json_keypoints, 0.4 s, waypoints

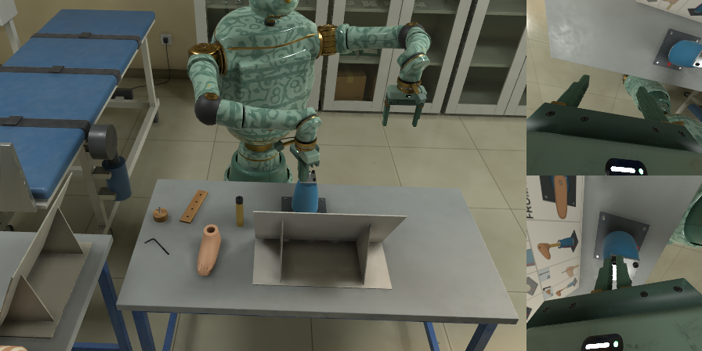R 499 -57 905, 1 1 -100, -100 -3 -1, 8. L 541 261 1063, 1 0 -100, -43 -90 0, 85. Base. Camera 1544 -666 1868, -71 32 -62, 40 92 1
{"right": {"points": [498.6, -57.9, 1025.4, 513.4, -56.9, 905.5, 485.0, -57.6, 905.4]}, "left": {"points": [540.2, 260.6, 1182.6, 518.6, 213.4, 1062.3, 563.4, 308.2, 1062.8]}, "base": [0.0, 0.0, 0.000]}

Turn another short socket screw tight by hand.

{"right": {"points": [498.4, -57.5, 1026.7, 505.3, -64.7, 906.7, 493.8, -48.2, 906.8]}, "left": {"points": [540.0, 260.8, 1182.7, 518.5, 213.5, 1062.4, 563.4, 308.3, 1062.9]}, "base": [0.0, 0.1, 0.000]}
